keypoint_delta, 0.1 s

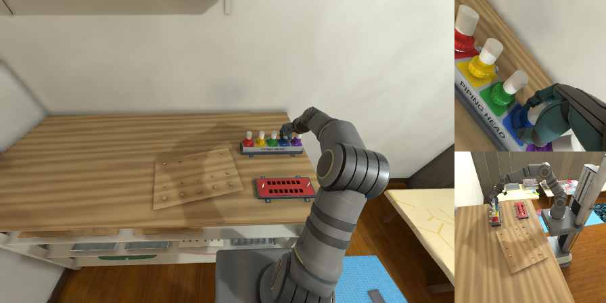R 266 519 582, 0 100 0, -14 0 99, 26, tips 9 20 104, 21 58 105, 5 60 105. Base. Camera 583, 0 72 70, 100 0 0

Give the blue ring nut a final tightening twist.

R501499500495501514504501486t506519495i499492498m499491497 B500500500
